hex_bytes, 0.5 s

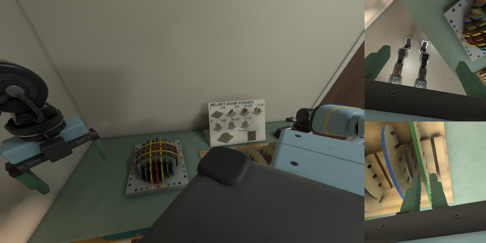R 580 499 470, 0 100 0, 99 0 17, 16. L -261 266 181, 0 100 0, 66 0 75, 110. Base. Head -49 34. Camera 624, 0 56 83, 100 0 0

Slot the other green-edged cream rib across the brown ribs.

8007FF805800800800FF0800800800800800800000800800800800800
